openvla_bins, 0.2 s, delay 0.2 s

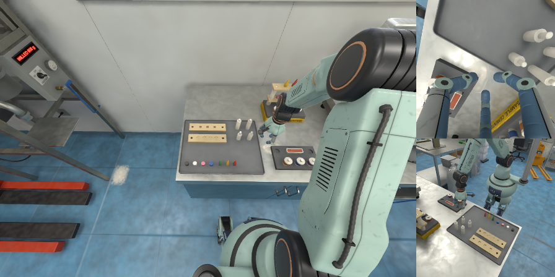R 313 -4 784, 0 52 85, 1 -85 52, 35, tips 0 -26 147, 22 13 146, -22 13 147. Base. Camera 781, 0 -52 -86

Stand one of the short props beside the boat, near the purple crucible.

111 116 139 128 128 128 63 128 128 128 128 128 128 128 128 128 128 128 128
